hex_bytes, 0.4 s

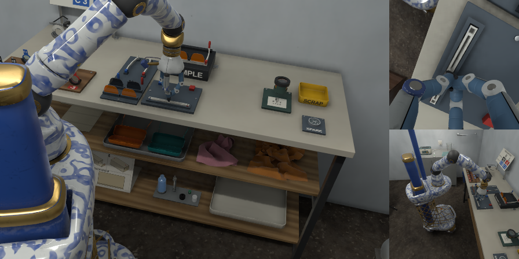R -35 748 1109, -1 99 -11, 27 11 96, 0, tips 0 -7 146, 2 3 142, -6 7 145. Base. Camera 798, 5 63 77, 100 -7 0

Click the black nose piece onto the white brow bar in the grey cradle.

7FE80C886800800800F4F800800800800800800800800800800800800
